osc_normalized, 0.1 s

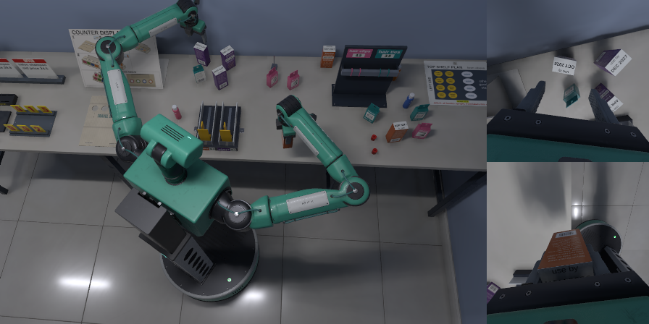R 475 -202 237, 0 0 -100, -77 -64 0, 57. L 699 426 229, 12 6 -99, 12 -99 -4, 76. Base. Camera -192 -544 1658, 30 27 -91, 56 -83 -6

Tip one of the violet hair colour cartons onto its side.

[-0.122, 0.082, 0.000, 0.003, 0.004, 0.151, 0.02, 0.002, 0.015, -0.063, 0.000, 0.000, 0.000, -0.38, 0.000, 0.000, 0.000]
